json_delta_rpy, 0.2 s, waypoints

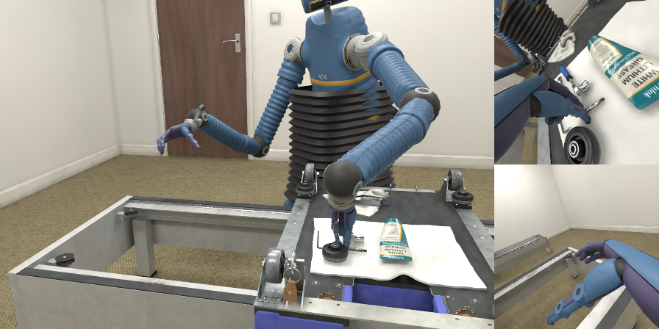R 841 -1 158, 25 85 -47, 97 -24 9, 116, tips 15 -27 139, 23 111 142, 6 111 142, -11 112 137. L 700 765 17, 0 0 -100, 69 73 0, 3, tips 16 -28 144, 15 -58 142, 6 -35 81, -9 -32 71. Camera 1417 1496 517, -49 -83 -27, -86 51 -2

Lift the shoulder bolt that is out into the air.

{"right": {"position": {"x": 0.0, "y": 0.2, "z": 0.8}, "rotation": {"roll": -0.1, "pitch": 0.0, "yaw": 0.0}}, "left": {"position": {"x": 0.5, "y": -0.4, "z": -5.5}, "rotation": {"roll": -0.1, "pitch": 0.2, "yaw": 0.0}, "grip": 0.08, "thumb": {"thumb_x": -2.4, "thumb_y": 7.6, "thumb_z": 0.0}, "index": {"index_x": -0.1, "index_y": 0.2, "index_z": -0.1}, "middle": {"middle_x": 0.1, "middle_y": 0.5, "middle_z": -0.5}, "ring": {"ring_x": 0.1, "ring_y": 0.0, "ring_z": 0.5}}}
